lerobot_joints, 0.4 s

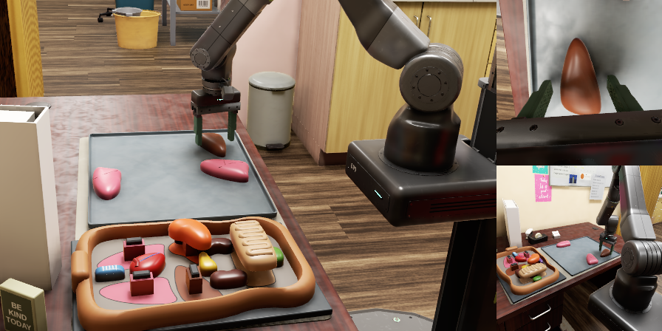R joints 34 53 90 0 37 -134, 431 -325 786, -1 0 -100, 98 19 -1, 75. Torso joints 451. Camera 750 1120 1401, -25 -87 -42, -97 25 5
{"j1.pos": 33.6, "j2.pos": 53.1, "j3.pos": 90.3, "j4.pos": -0.1, "j5.pos": 36.9, "j6.pos": -134.3, "grip.pos": 68, "t1.pos": 450.6}

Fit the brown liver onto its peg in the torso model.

{"j1.pos": 33.6, "j2.pos": 54.5, "j3.pos": 90.3, "j4.pos": -0.1, "j5.pos": 35.4, "j6.pos": -134.3, "grip.pos": 68, "t1.pos": 450.7}
